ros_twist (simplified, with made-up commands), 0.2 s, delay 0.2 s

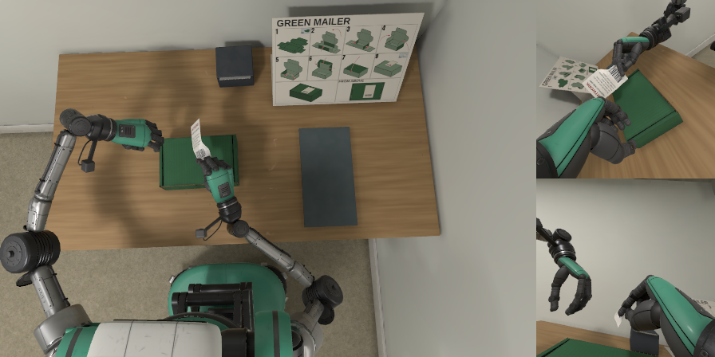R 559 -11 968, 77 54 -33, 48 -14 87, 0, tips 7 52 119, 19 43 120, 6 46 62, -10 43 56, -22 42 50. L 603 140 950, 0 0 -100, -3 100 0, 26, tips 15 -26 124, 21 -67 126, 4 -67 126, -12 -68 122, -27 -70 109. Base. Camera 324 -196 1928, 18 -1 -98, -3 -100 0

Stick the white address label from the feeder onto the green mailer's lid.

right_twist: {linear: {x: 0.002, y: 0.008, z: 0.008}, angular: {x: 0.44, y: 0.52, z: -0.26}}
right_gripper: {position: 0.001}
right_thumb: {thumb_x: 0.003, thumb_y: 0.014, thumb_z: -0.009}
right_index: {index_x: 0.004, index_y: -0.012, index_z: -0.009}
right_middle: {middle_x: 0.000, middle_y: 0.000, middle_z: 0.000}
right_ring: {ring_x: 0.000, ring_y: 0.000, ring_z: 0.000}
right_little: {little_x: 0.000, little_y: 0.000, little_z: 0.000}
left_twist: {linear: {x: 0.000, y: 0.000, z: 0.000}, angular: {x: 0.00, y: 0.00, z: 0.00}}
left_gripper: {position: 0.026}
left_thumb: {thumb_x: 0.000, thumb_y: 0.000, thumb_z: 0.000}
left_index: {index_x: 0.000, index_y: 0.000, index_z: 0.000}
left_middle: {middle_x: 0.000, middle_y: 0.000, middle_z: 0.000}
left_ring: {ring_x: 0.000, ring_y: 0.000, ring_z: 0.000}
left_little: {little_x: 0.000, little_y: 0.000, little_z: 0.000}
cmd_vel: {linear: {x: 0.000, y: 0.000}, angular: {z: 0.00}}
